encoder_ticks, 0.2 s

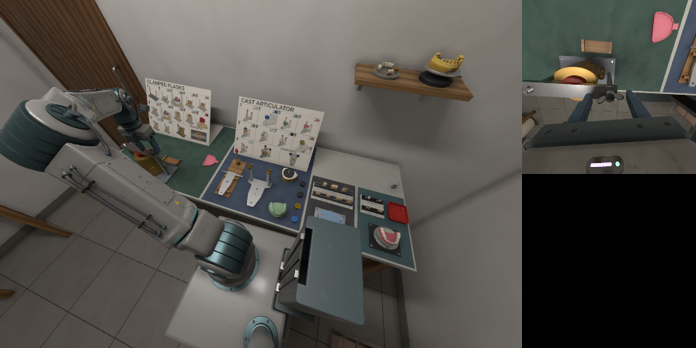R joints 2 45 -47 84 35 67 29, 555 -295 194, 0 1 -100, -99 -10 0, 62. Torso joints 581. Base. Head -74 54. Camera -55 79 734, 17 -57 -80, -96 -28 0
2071,2561,1513,3004,2441,2805,2381,62,581,0,0,2048,1211,2657

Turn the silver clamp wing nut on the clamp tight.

2090,2564,1515,2987,2440,2816,2375,62,581,0,0,2048,1211,2657
